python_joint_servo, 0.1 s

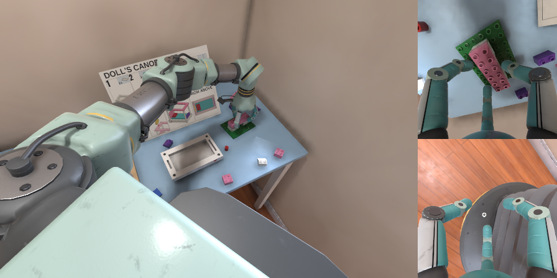R joints -9 14 -50 30 -142 49 94, -93 -237 426, -54 12 -84, 23 97 -1, 60, tips 0 -38 147, 33 19 147, -33 19 147. L joints 73 24 -92 51 -121 86 71, 623 241 834, 1 -1 -100, 37 93 0, 55, tips 0 36 147, 31 -18 147, -31 -18 147. Torso joints 434. Base. Head 34 54. Camera 85 41 1460, 49 33 -81, 56 -83 0
right.servo_j([-0.158, 0.250, -0.870, 0.522, -2.478, 0.857, 1.646])
right.gripper.move(0.060)
right.move_thumb(0.000, -0.038, 0.147)
right.move_index(0.033, 0.019, 0.147)
right.move_middle(-0.033, 0.019, 0.147)
left.servo_j([1.275, 0.425, -1.612, 0.889, -2.118, 1.502, 1.244])
left.gripper.move(0.055)
left.move_thumb(0.000, 0.036, 0.147)
left.move_index(0.031, -0.018, 0.147)
left.move_middle(-0.031, -0.018, 0.147)
torso.move(0.434)
base.move(0.000, 0.000, 0.000)
head.move(0.593, 0.940)

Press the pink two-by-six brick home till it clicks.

left.servo_j([1.304, 0.445, -1.618, 0.929, -2.118, 1.531, 1.250])
left.move_thumb(0.000, 0.035, 0.147)
left.move_index(0.031, -0.017, 0.147)
left.move_middle(-0.030, -0.017, 0.147)
base.move(0.000, 0.000, -0.001)
